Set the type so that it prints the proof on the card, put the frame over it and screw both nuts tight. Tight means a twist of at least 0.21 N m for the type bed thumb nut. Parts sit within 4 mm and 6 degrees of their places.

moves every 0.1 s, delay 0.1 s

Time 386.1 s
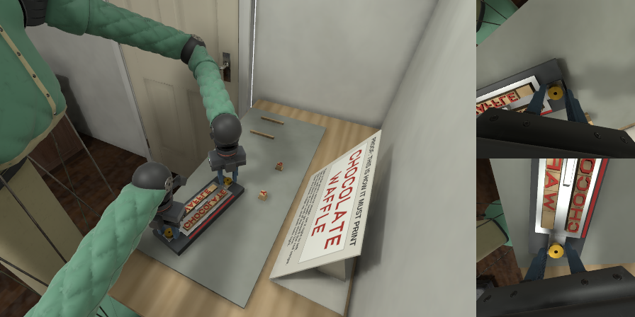C543 R454667350500600500598500482036e413607232 L494667401500600500592500539036e452600519

R499499501500443500500 L498499500500443500500
R499498501500442501500 L499498501500442499500e488522493
R499498501500443501500 L499499501500444499500
R500498500500443500500 L499499501500443500500
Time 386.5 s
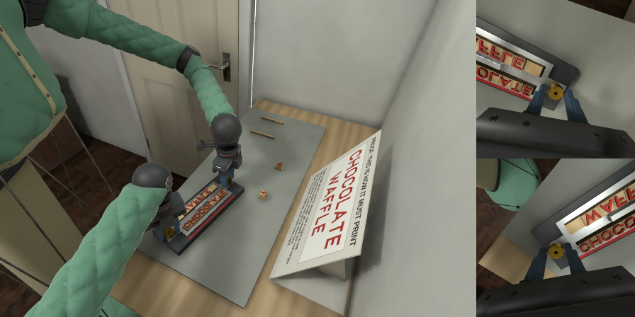C543 R454667350501600500585499553036e419599230 L494667400499600500542500591036e446610518

R499499500500443500500 L498500500500443500500e487525489
R499499501500443500500e518478502 L499499500500443500500
R499498501500443500500 L499499500500443500500
R499498501500444500500 L499499501500444500500
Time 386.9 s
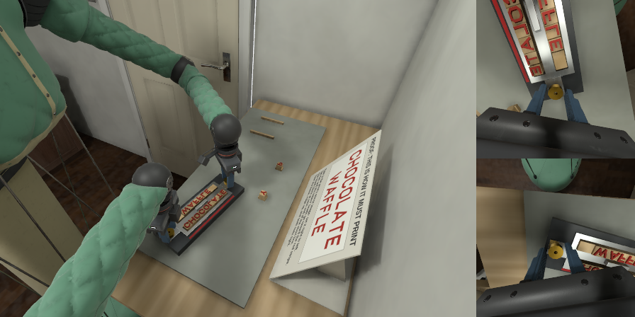C543 R454667350500600500505500600036e425590230 L494667400500600500450500586036e440620514

R499499501500443500500 L499499501501443499500
R499498501499444500500 L499498500501444499500e484526482
R499498501499447500483 L499499501500448500483
R499499501500465500500 L499499501500466500500
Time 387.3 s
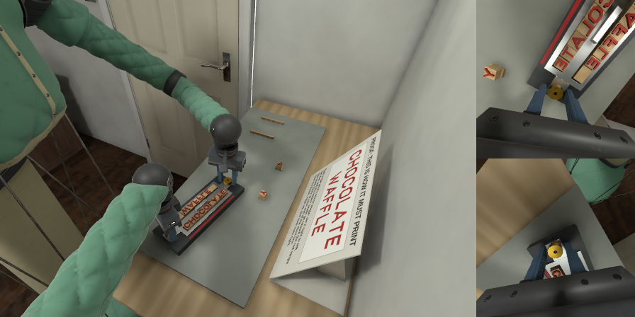C543 R454667350500600500430500571036e431581231 L494666401500600500402500520036e431632508

R499499500 L499499501500488499500
L499498500500498499500
hold
hold
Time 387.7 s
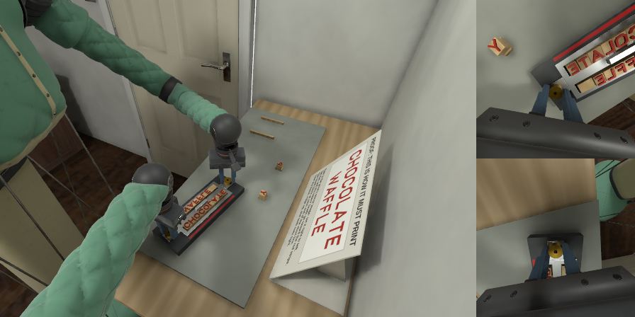C543 R454667350500600501411500546025e433578231 L494667401500600500401500490025e428636505

R499498501499500500493 L499499501500501500493
hold
R499498501500500500500 L499499501500500500504
hold
hold
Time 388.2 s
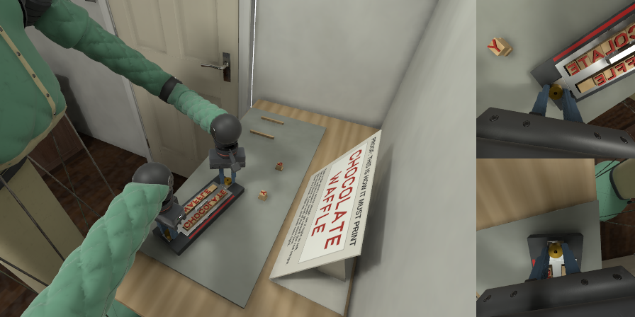C543 R454667350500600500411500546025e433578231 L494667401500600500400500490025e428636505

R499498501500500500504
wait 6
R499498501500524500500 L499499501500523500500e513486506
R499498501500547500500 L499499501500547500500
R499498501500555500500 L499499500500556500500
R499498501500557500500 L499499501500558500500e523471513
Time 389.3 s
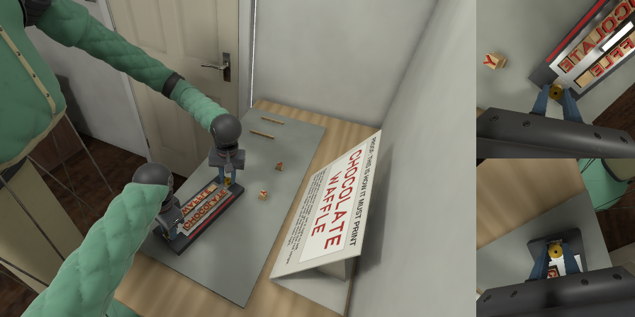C543 R454667350500600500431500573025e431582231 L494667401500600500403500523025e432631509

R499498502500556500500 L499499501500556500500
R499498502500556500500 L499499501500556499500
R499498502500557500500e490518501 L499499501500557499500e520473507
R499498502500557500500 L499499501500557500500
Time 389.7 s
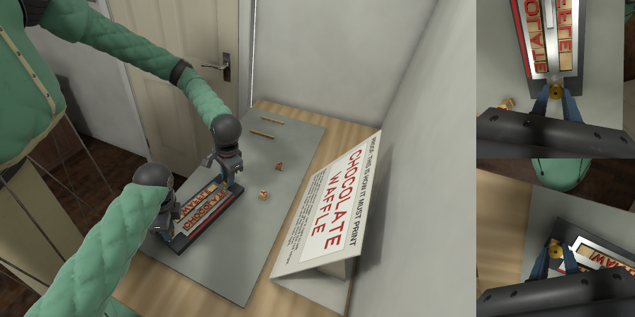C543 R454667350500600500509500600025e425591230 L494667401500600500453500588025e440620514

R499498501500557500500 L499499501500557500500
R499498501500557500500 L499499500500557500500
R499498502500557499500 L499499500500557500500e517475502
R499498502500556499500 L499499501500557500500
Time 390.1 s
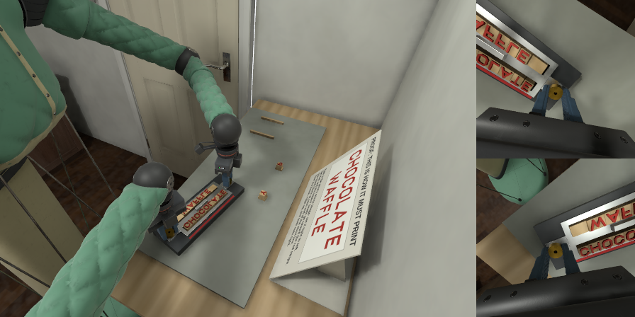C543 R454667350500600500581500559025e419599231 L494667401500600500535500594025e447609518

R499498502501556500500 L499499501500557500500
R499498502501556500500 L499499501500556500500
R499498502500557499500 L499499500500557500500
R499498502500557499500 L499499500500557500500e515478498
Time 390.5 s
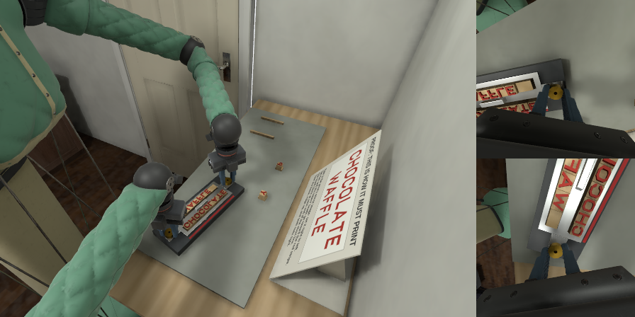C543 R454667350500600500599500490025e412608232 L494667401500600500589500546025e452599519

R499498502500557500500 L499499500500557500500
R499498502500558500500e486522509 L499499500500557500500
R499498502500558499500 L499499501500558500500
R499498502500556499500 L499499501500556500500
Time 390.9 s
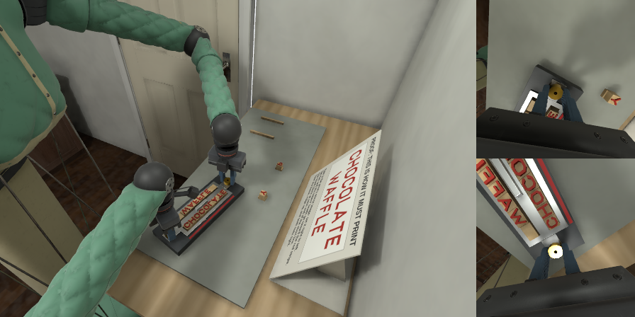C543 R454667350499600499548500413025e405617235 L494667401500600500589500454025e458590519

R499498502500557499500 L499499501500557500500
R499498502500556500500 L499499500500557500500e512481495
R499498502500556500500 L499499501500556500500
R499498502500557500500 L499499501500556500500
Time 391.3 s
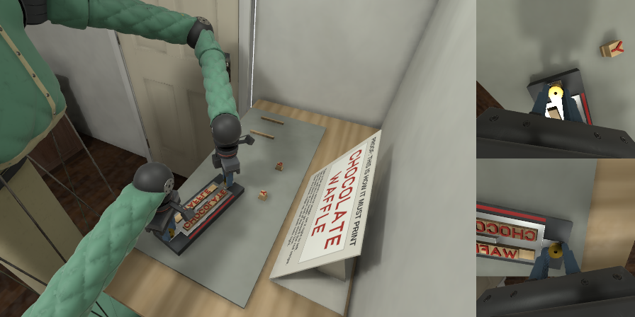C543 R454667350500600500477499403025e396628240 L494667401500600500534500406025e462582519

R498498502500557499500 L499499501500557500500
R498498502500553499515 L499499501500553500515e510483493
R498498502501534500511 L499499501500534500511
R498498502501512500500
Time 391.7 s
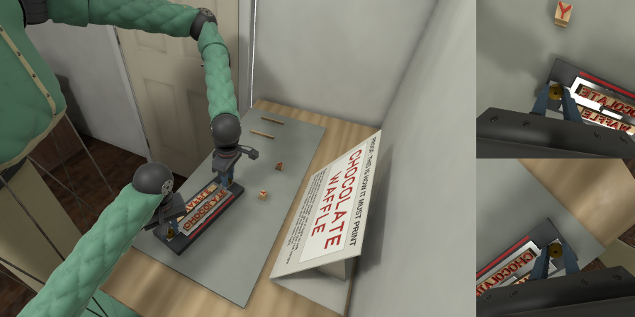C543 R454667350500600499408500460025e386640249 L494667401500600500446500416025e465574518

L499498500500502500500
R499499501500496500500 L499498500500496500500
R499499501500476500500 L499498500500476500500
R499499500500455500500 L500499500500455500500
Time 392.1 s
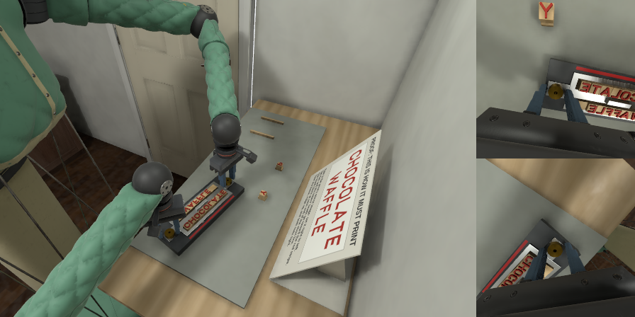C543 R454667351500600500405500470036e384642250 L494667401500600500437500422036e466573517

R500499500500444500500 L499499500500445500500
R500499500500443500500 L499499500500443500500
R499498500500444500500 L499499501500444500500e493518500
R499498500500443500500 L499499501500443499500
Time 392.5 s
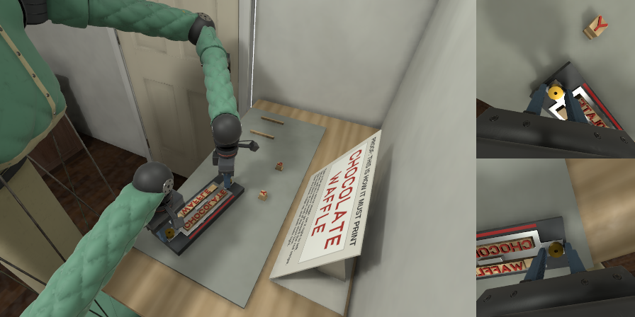C543 R454667351500600500443500418036e395630242 L494667401499600500497500400036e462581519

R499498501500443500500 L499498501500442499500
R499498500500443500500 L498499500500443500500
R498498501500443501500 L499499501500444500500e492519497
R499499501500444501500 L499499501500444500500
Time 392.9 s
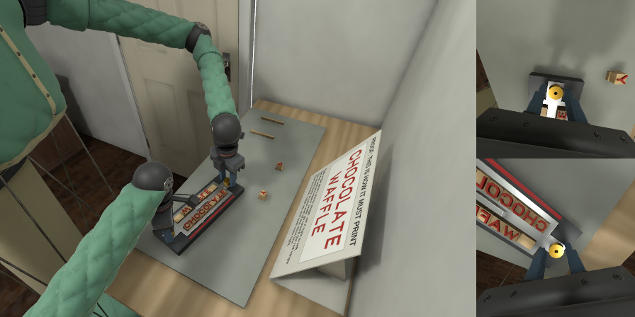C543 R454667350501600499534499406036e404619236 L494667401500600500580500440036e458589520

R499499500501443501500 L499499501500442500500
R499499500501444500500 L498500500500444500500
R499498501500443500500 L498499500500443500500e491521495
R499498501500444500500 L499499501500443500500
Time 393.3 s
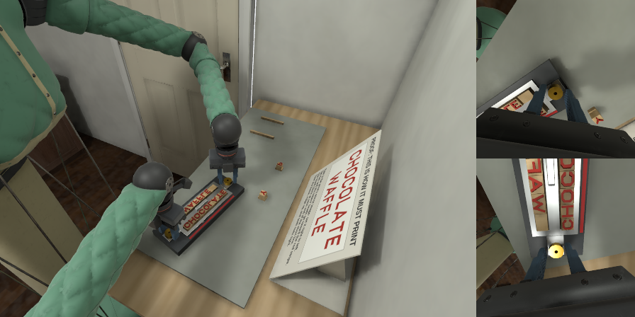C543 R454667350500600500593500463036e411609232 L494667401500600500598500520036e453598519

R500498500500444500500 L499499501500444500500
R499498500500444500500 L499499500500444500500
R499498501500443500500 L499499500500443500500e489522492
R499499501500443500500 L499499500500443500500
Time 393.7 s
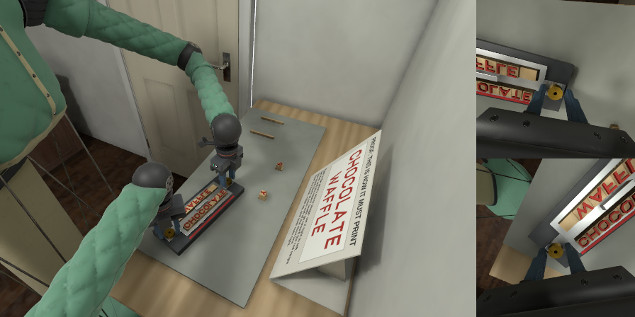C543 R454667350501600500590500544036e418600231 L494667401500600500551500586036e448607518

R499499501500444500500 L499499501500444500500
R499499501500444501500 L498499501500444500500
R499498501499444501500 L499499500501444499500e487524488
R499498501500443500500 L499499500501443500500
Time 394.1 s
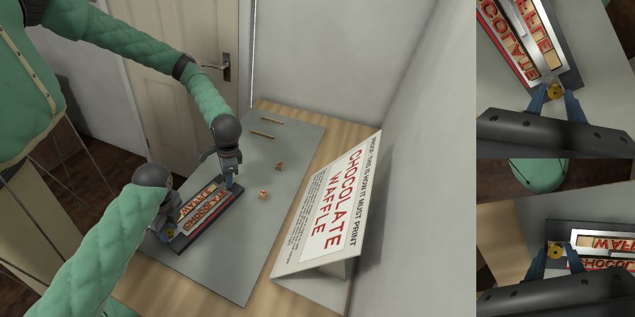C543 R454667350500600500526500596036e424592230 L494667401500600500469500595036e441617516

R500498501500443500500 L499499501500443500500
R500499501500443500500e517478503 L499499501500443499500e483526485
R499498501500443500500 L499499500500443499500
R499498500500447500483 L499499501500447500483
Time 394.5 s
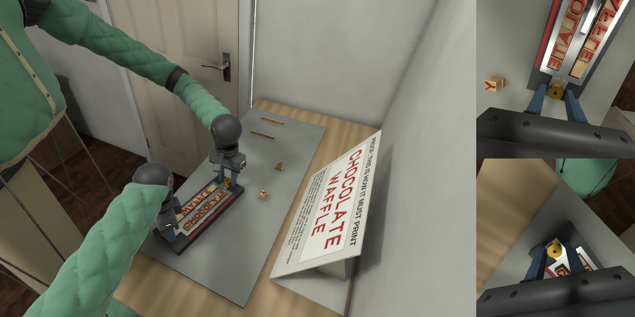C543 R454667351500600500445500584036e430583231 L494667401500600500408500540036e434628510

R499499500500466500500 L498499501500466500500
hold
R498499501
hold
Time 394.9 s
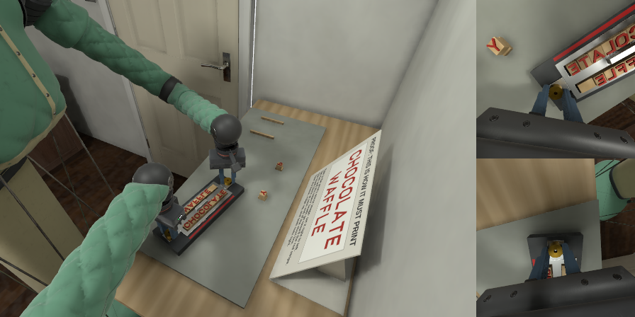C543 R454667350500600501411500546025e434578231 L494667401499600500401499489025e428636506

R498499501499500500493 L499498500500500499493
hold
R498499501500500500500 L499498501500500500504
hold
hold
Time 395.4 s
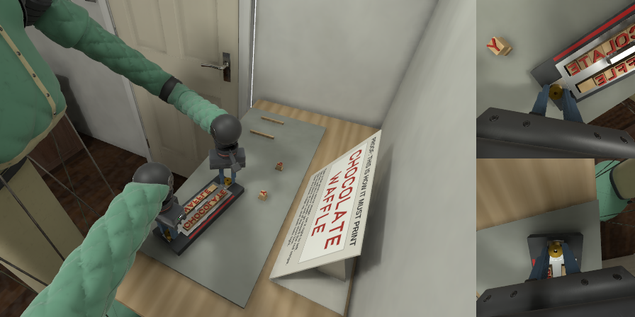C543 R454667350500600500411500546025e434578231 L494667401500600500401500489025e428636506

R498499501500500500504
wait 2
R498499501500524500500 L499498500500524499500e515485507
R498499501500547500500 L499498500500547499500
R498499501500557500500 L499498500500556500500
R498499502500557500500 L499498500500556500500e523472511
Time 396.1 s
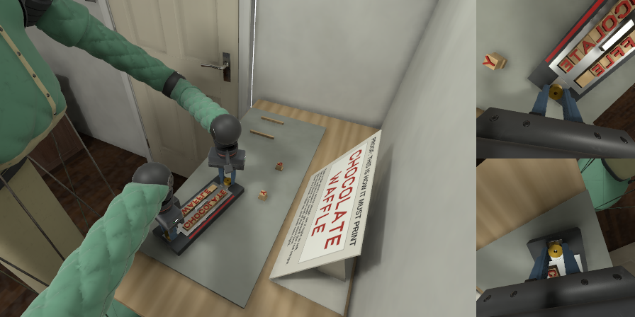C543 R454667350500600500425500566025e431581231 L494667401500600500401500514025e432631509

R498499502500557500500 L499498501500557500500
R498499502501558500500e489519501 L499498501500557500500
R498499502501558500500 L499498501500557500500
R498499502501557500500 L499498500500556500500e519474505
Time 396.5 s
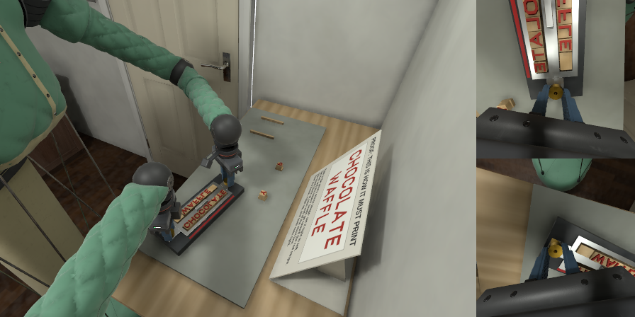C543 R454667350500600500509500600025e426590230 L494667401500600500453500588025e440619515

R498499502501558500500 L499498501500558500500
R498499502501557500500 L499498501500557500500
R498499502501557500500 L499498501500556500500
R498499502501558500500 L499498501500556500500e516477501
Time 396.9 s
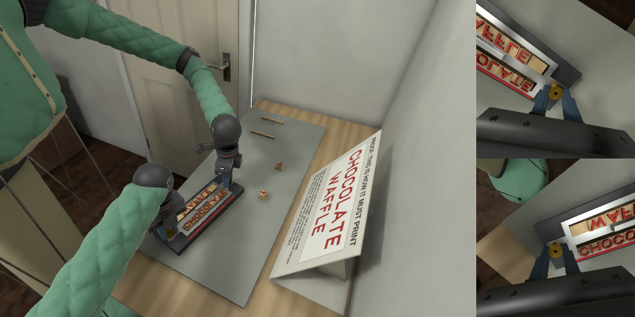C543 R454667350500600499580500560025e420598230 L494667401500600500535500594025e447609518

R498499502500557500500 L499498501500556500500
R499499502500558500500 L499498501500557500500
R499499502500558499500 L499498501500557500500
R499499502500558499500 L499498501500558500500e514478498
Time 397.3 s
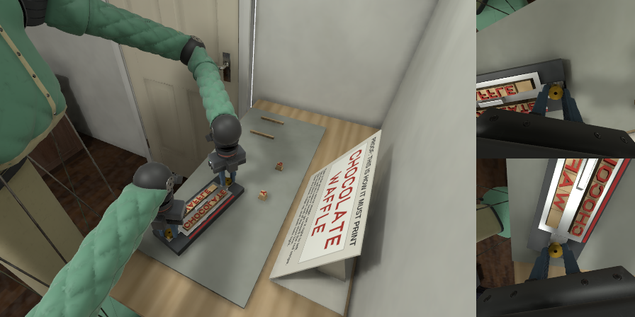C543 R454667350500600499598500480025e413607232 L494667400500600500593500537025e453599519

R499499502500557499500 L499498501500556500500
R499499502501559500500 L499498501500557500500
R499499502501558500500 L499498501500557500500
R499499502500557499500 L499498501500556500500e512480496
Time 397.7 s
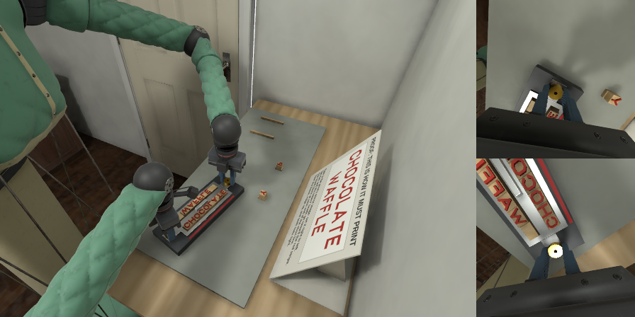C543 R454667350500600499558500418025e405617235 L494667400500600500593500463025e457590519

R499499502500558500500 L499498501500557500500
R499499502500558500500 L499498501500557500500
R499499502500558500500 L499498501500558500500
R499499502500557500500e481527519 L499498501500556500500e511481494
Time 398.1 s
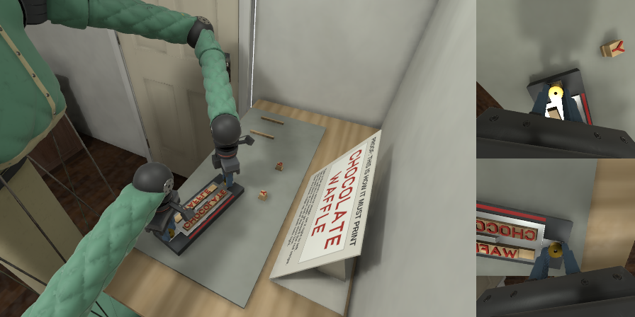C543 R454667350500600500467500406025e396628240 L494667401500600500524500403025e462582519

R499499502500558500500 L499498501500556500500
R499499501500553500515 L499498501500552500514
R499499501500534500511 L499498501500534500511
R499499501500513500500 L499498501500512500500
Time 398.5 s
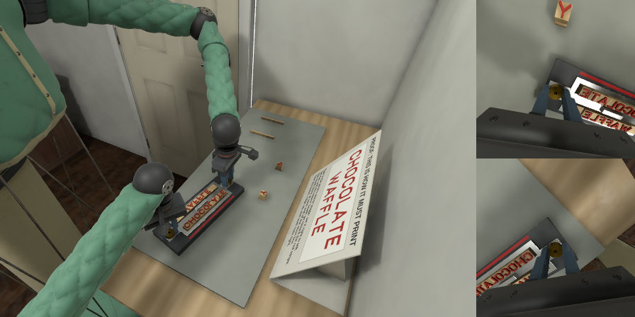C543 R454667350499600500408499460025e386640248 L494667401500600500445500416025e465574518

R499499501
hold
hold
R499499500500496499500 L499499500500496500500
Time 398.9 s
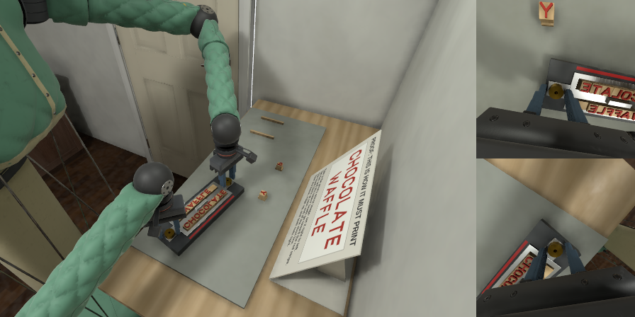C543 R454667351499600500404499470036e385641250 L494667401500600500437500423036e466573517

R499498500500476499500 L499499500500476500500
R499498501500455500500 L499499500500455500500e496514499
R500499500500445500500 L499499500500445500500
R500499500500444500500 L499498500500444500500
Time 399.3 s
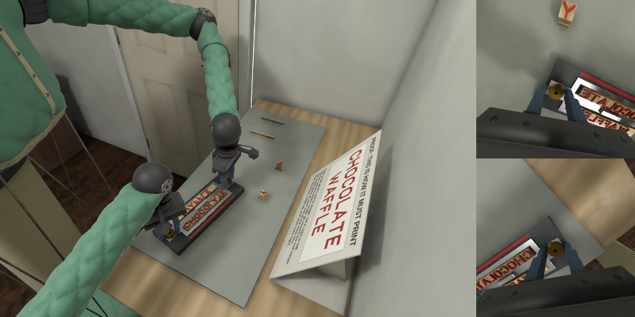C543 R454667351500600500414500449036e390636245 L494667401500600500457500410036e464576518

R499498500500443501500 L498499501500443500500
R498498500500443501500 L499499501500443499500
R498498501501443500500 L499499501500443499500e493518498
R499499501501445500500 L499499500500445500500
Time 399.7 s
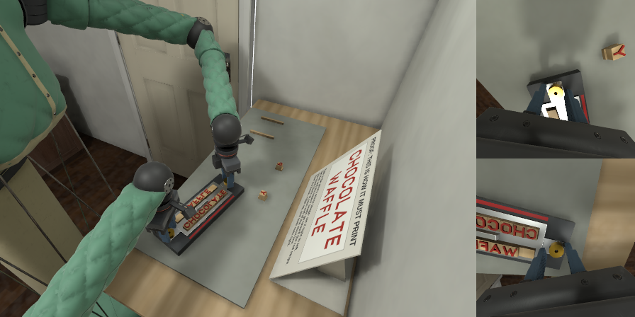C543 R454667350500600499493499400036e400624238 L494667401500600500549500413036e460585519

R500499500500445500500 L499499500500444500500
R500499500500443500500 L499499500500443500500
R499498500500443501500 L499499501500444500500
R499498501500443500500 L499499501500443500500e491520496
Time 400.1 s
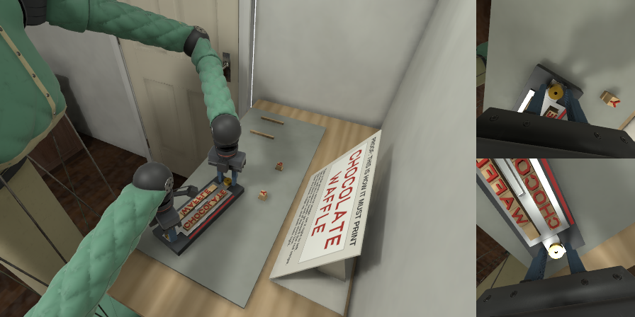C543 R454667350500600500569500427036e408614234 L494667400500600500597500477036e456593519

R499498501500444500500 L499499501500444500500
R499498501500444500500 L499498501500444500500
R499499500500444501500 L499499500500443500500
R499499500500444501500 L499499500500444500500e490521493
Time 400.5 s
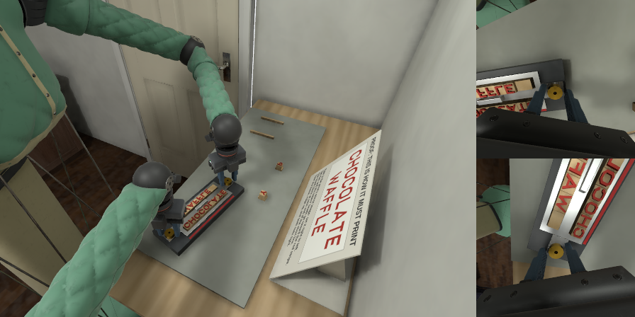C543 R454667351500600500600500494036e415604231 L494667401500600500587500550036e451602519

R499498501500443500500 L499499500500444500500
R499498501500444500500 L498499500500444500500
R499499501500443500500 L498499501500443500500
R499499501500443500500 L499499501501443499500e487524490
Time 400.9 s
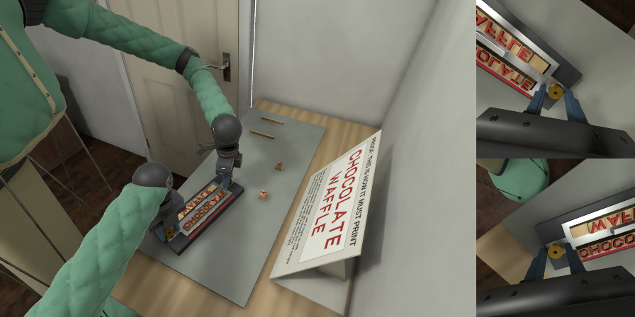C543 R454667350501600500571500570036e421595230 L494667400499600500521500598036e445611517

R499498501500443500500 L499499501501443499500
R499498501500444501500 L499499500500445500500
R499498500500443501500 L499499500500443500500e484526486
R499499501500444500500 L499499501500444499500
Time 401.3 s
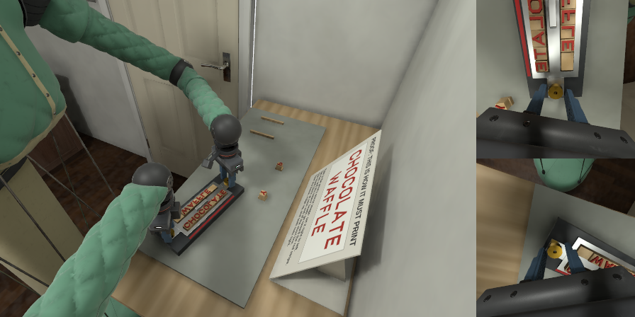C543 R454667350500600500494500600036e427587230 L494667401500600500440500580036e438623513

R499499501500444500500 L499499500500444499500e483526483
R499498501499447500483 L499499501500447500483
R499498500500467500500 L499498501500467500500
hold
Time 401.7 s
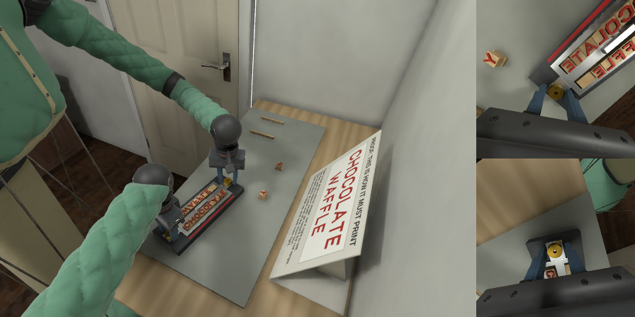C543 R454667350500600500416500555036e433579231 L494667400500600500400500500036e430634507

hold
hold
R499499501499500500493
Re505498503 L499499501500500499493
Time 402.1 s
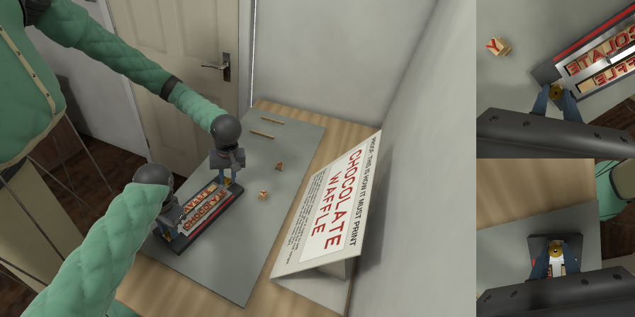C543 R454667350500600501411499546025e433578231 L494667401499600500401499490025e428635506

hold
R499499501500500500504 L499499501500500500504
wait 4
R498500501
hold
hold
R498500501500516500490 L499499501500516500490
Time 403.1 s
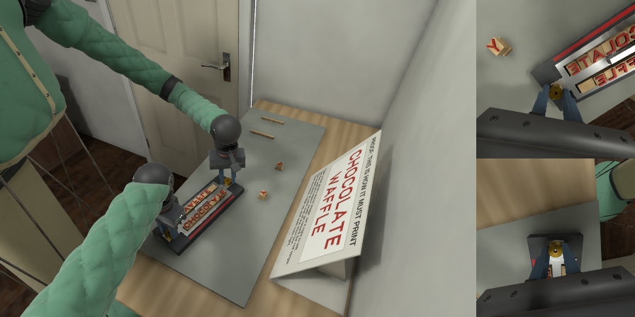C543 R454667350500600500411500546025e434577231 L494667401500600500401500490025e428635506

R498500501500533500500 L499499501500533500500e517482509
R498500501500540500500 L499499501500539500500
R498500501500539500500 L499499501500539500500
R498500501500539500500 L499499501500539500500e517479507
